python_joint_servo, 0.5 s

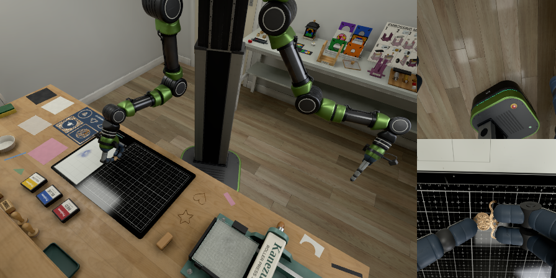R joints 33 -10 108 11 -59 164, 413 -412 31, 0 0 -100, -95 32 0, 15, tips 0 -17 129, 12 15 130, -12 15 130. L joints 72 30 66 39 -108 76, 311 716 87, 1 1 -100, 76 -64 0, 126, tips 0 75 145, 12 -74 147, -12 -74 147. Torso joints 637. Base. Camera 1044 96 898, -70 -8 -71, -15 99 4
right.servo_j([0.571, -0.179, 1.892, 0.186, -1.036, 2.856])
right.gripper.move(0.015)
right.move_thumb(0.000, -0.017, 0.129)
right.move_index(0.012, 0.015, 0.130)
right.move_middle(-0.012, 0.015, 0.130)
left.servo_j([1.259, 0.524, 1.151, 0.684, -1.886, 1.325])
left.gripper.move(0.126)
left.move_thumb(0.000, 0.075, 0.145)
left.move_index(0.012, -0.074, 0.147)
left.move_middle(-0.012, -0.074, 0.147)
torso.move(0.637)
base.move(0.000, 0.000, 0.000)

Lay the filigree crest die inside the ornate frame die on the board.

right.servo_j([0.585, -0.186, 1.907, 0.196, -1.031, 2.839])
right.gripper.move(0.000)
right.move_thumb(0.000, -0.012, 0.126)
right.move_index(0.012, 0.011, 0.129)
right.move_middle(-0.012, 0.011, 0.129)
